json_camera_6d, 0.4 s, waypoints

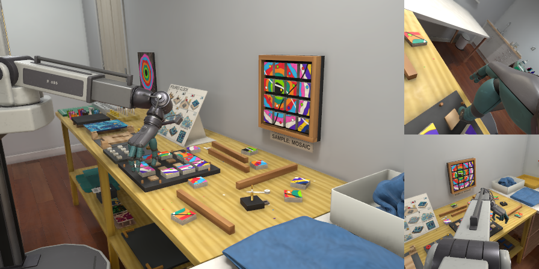R -194 104 1166, -1 98 21, -57 17 -81, 72, tips 15 4 122, 24 91 123, 6 91 123, -8 32 78, -18 32 71. Base. Camera 1289, -4 -96 -26
{"arm": {"position": [-0.194, 0.104, 1.166], "rotation": [0.825, 0.123, -0.552, -0.566, 0.166, -0.808], "gripper": 0.072, "thumb": [0.015, 0.004, 0.122], "index": [0.024, 0.091, 0.123], "middle": [0.006, 0.091, 0.123], "ring": [-0.008, 0.032, 0.078], "little": [-0.018, 0.032, 0.071]}, "base": [0.000, 0.000, 0.000]}

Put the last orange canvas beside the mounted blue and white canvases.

{"arm": {"position": [-0.137, 0.124, 1.085], "rotation": [0.990, -0.003, -0.144, -0.140, 0.216, -0.966], "gripper": 0.072, "thumb": [0.015, 0.004, 0.122], "index": [0.024, 0.091, 0.122], "middle": [0.006, 0.091, 0.123], "ring": [-0.008, 0.032, 0.077], "little": [-0.018, 0.032, 0.071]}, "base": [0.000, 0.000, 0.000]}
